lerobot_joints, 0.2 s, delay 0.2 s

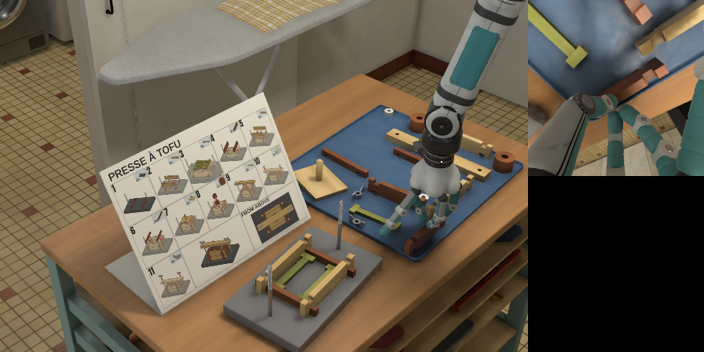R joints -15 41 125 0 14 -157, 448 103 64, 0 0 -100, -99 14 0, 7, tips 0 -11 147, 113 -36 129, 7 9 147, -7 9 147, -113 -36 129. Torso joints 888. Base. Camera 15 1333 1086, 46 -67 -59, -82 -57 -1
{"j1.pos": -14.7, "j2.pos": 40.6, "j3.pos": 124.8, "j4.pos": 0.1, "j5.pos": 14.3, "j6.pos": -157.4, "grip.pos": 4, "thumb_x.pos": 0.0, "thumb_y.pos": -10.9, "thumb_z.pos": 146.9, "index_x.pos": 113.0, "index_y.pos": -36.2, "index_z.pos": 128.9, "middle_x.pos": 7.1, "middle_y.pos": 9.4, "middle_z.pos": 147.1, "ring_x.pos": -7.4, "ring_y.pos": 8.8, "ring_z.pos": 146.9, "little_x.pos": -113.0, "little_y.pos": -36.5, "little_z.pos": 129.1, "t1.pos": 887.8, "forward.pos": 0.0, "left.pos": 0.0, "turn_left.pos": 0.0}

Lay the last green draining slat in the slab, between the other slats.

{"j1.pos": -14.8, "j2.pos": 42.1, "j3.pos": 124.3, "j4.pos": -0.1, "j5.pos": 13.4, "j6.pos": -156.7, "grip.pos": 4, "thumb_x.pos": 0.0, "thumb_y.pos": -10.9, "thumb_z.pos": 146.9, "index_x.pos": 113.3, "index_y.pos": -36.2, "index_z.pos": 128.6, "middle_x.pos": 6.4, "middle_y.pos": 9.4, "middle_z.pos": 147.0, "ring_x.pos": -6.7, "ring_y.pos": 8.6, "ring_z.pos": 147.0, "little_x.pos": -112.9, "little_y.pos": -36.4, "little_z.pos": 129.2, "t1.pos": 887.8, "forward.pos": 0.0, "left.pos": 0.0, "turn_left.pos": 0.0}
